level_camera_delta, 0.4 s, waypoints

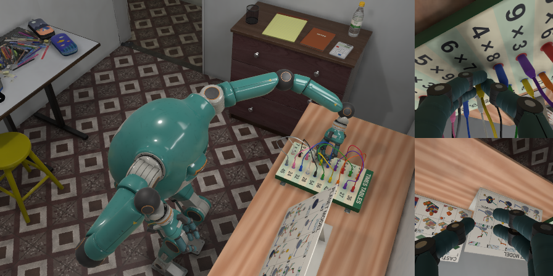R -41 1113 636, 50 86 -4, -1 4 100, 22, tips 0 -20 145, 12 19 146, -12 19 146. L 526 1375 1198, -32 82 -47, 57 -23 -79, 0, tips 0 5 146, 12 -4 148, -12 -17 147. Base. Camera 2193, 0 72 69, 100 0 0

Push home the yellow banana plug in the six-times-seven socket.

R500500500500500500501t500500500i500500500m500499499 L500500500t500489493i500508495m500510496 B500500500
